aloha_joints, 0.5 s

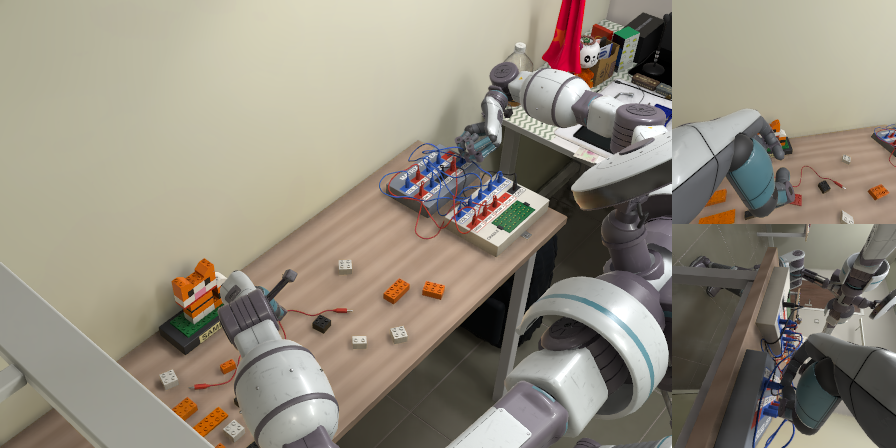R joints 93 53 -70 47 -33 103 5, 773 -446 75, 43 77 -47, -85 52 8, 0, tips 22 51 132, 29 66 135, 9 54 85. L joints 82 91 -49 114 107 -47 30, 636 401 277, 0 -58 -82, -100 0 -1, 6, tips 24 -40 133, 26 -77 135, 9 -55 93. Torso joints 422. Camera -244 1157 1560, 50 -54 -68, -74 -67 -1
[1.432, 1.585, -0.847, 1.998, 1.866, -0.814, 0.531, 0.05, 0.024, -0.040, 0.133, 0.026, -0.077, 0.135, 0.009, -0.055, 0.093, 1.620, 0.932, -1.224, 0.823, -0.579, 1.800, 0.085, 0.00, 0.022, 0.051, 0.132, 0.029, 0.066, 0.135, 0.009, 0.054, 0.085, 0.422]

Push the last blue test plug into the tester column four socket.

[1.436, 1.575, -0.843, 1.993, 1.856, -0.824, 0.541, 0.05, 0.024, -0.039, 0.133, 0.026, -0.077, 0.135, 0.009, -0.055, 0.093, 1.612, 0.908, -1.228, 0.778, -0.587, 1.812, 0.063, 0.00, 0.027, 0.063, 0.125, 0.031, 0.051, 0.127, 0.009, 0.055, 0.079, 0.421]
